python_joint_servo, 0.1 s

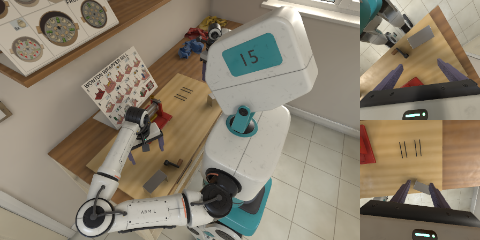R joints -40 100 59 107 -76 105 -138, 370 -431 1050, 0 0 -100, -26 -97 0, 63. L joints 102 44 -83 118 -76 96 46, 376 147 1020, 1 -5 -100, 51 86 -3, 119. Torso joints 352. Base. Camera 33 453 1773, 33 -55 -77, -86 -51 0
right.servo_j([-0.698, 1.750, 1.031, 1.865, -1.333, 1.839, -2.412])
right.gripper.move(0.063)
left.servo_j([1.772, 0.763, -1.449, 2.064, -1.320, 1.680, 0.796])
left.gripper.move(0.119)
torso.move(0.352)
base.move(0.000, 0.000, 0.000)

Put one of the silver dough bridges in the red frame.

right.servo_j([-0.697, 1.751, 1.031, 1.865, -1.334, 1.839, -2.412])
left.servo_j([1.787, 0.892, -1.507, 2.247, -1.312, 1.652, 1.073])
